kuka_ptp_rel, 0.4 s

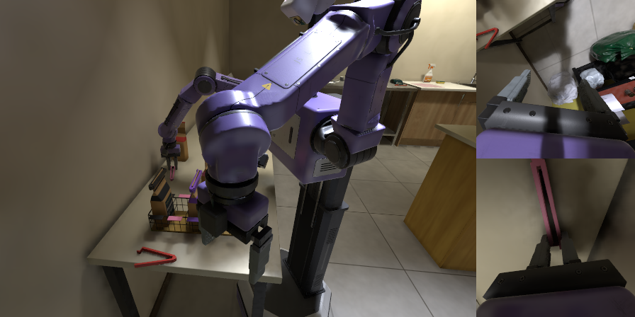R joints 114 6 -24 82 44 -43 65, 519 -431 833, 0 0 -100, 99 -12 0, 25. L joints 170 11 -21 104 14 -73 32, 440 419 1137, 0 0 -100, -51 86 0, 94. Torso joints 786. Base. Camera 509 655 1440, -28 -84 -47, -95 31 2

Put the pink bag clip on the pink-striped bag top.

R: PTP_REL {A1 1.82, A2 -0.67, A3 0.03, A4 1.78, A5 -0.49, A6 -0.01, A7 -1.07}
R: GRIP(18.6)
